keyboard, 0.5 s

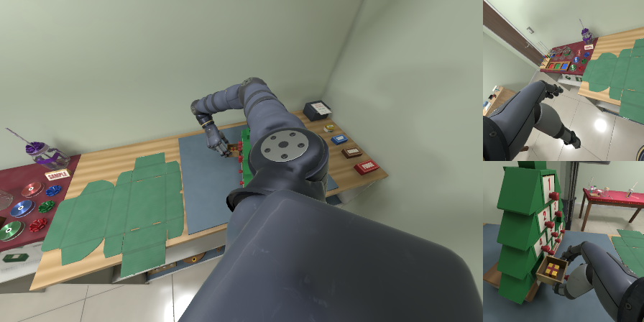R -63 573 515, 53 85 1, 6 -3 -100, 44, tips 15 17 125, 24 77 125, 7 77 125, -10 43 56, -22 42 50. L -447 286 -76, 0 100 0, 92 0 -40, 96, tips 15 12 123, 21 -106 124, 4 -106 125, -13 -107 122, -28 -104 102. Base. Head -66 52. Camera 683, 0 79 61, 100 0 0

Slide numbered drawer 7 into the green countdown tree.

R> d12 i2 j1 x15
